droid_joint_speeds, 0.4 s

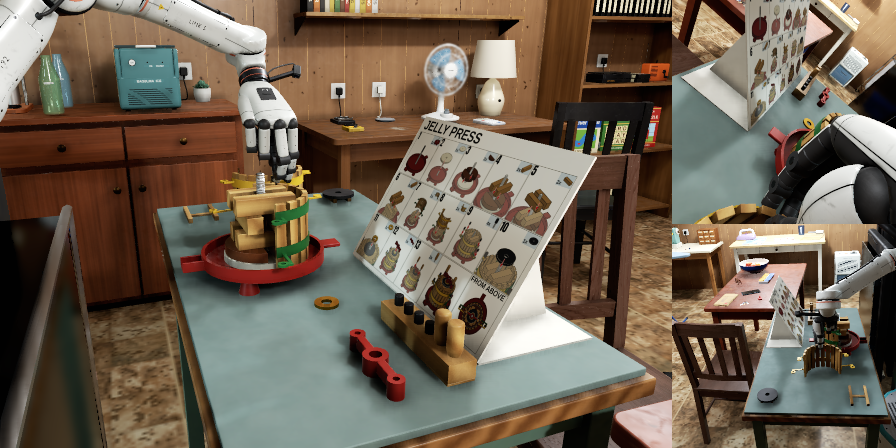R joints -24 35 75 -67 108 88, 655 130 146, 0 0 -100, -3 -100 0, 1, tips 22 54 176, 35 75 178, 10 77 177, -14 58 82, -30 58 74. Torso joints 400. Base. Camera 225 -959 414, 44 84 -31, 89 -46 0

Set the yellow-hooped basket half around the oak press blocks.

[0.03, -0.19, -0.19, -0.19, 0.49, -0.39, 1.00, 0.003, 0.001, 0.000, 0.000, 0.000, 0.000, 0.000, 0.000, 0.000, 0.001, 0.005, -0.005, 0.000, 0.001, -0.004, 0.000, 0.000, 0.000, 0.000]
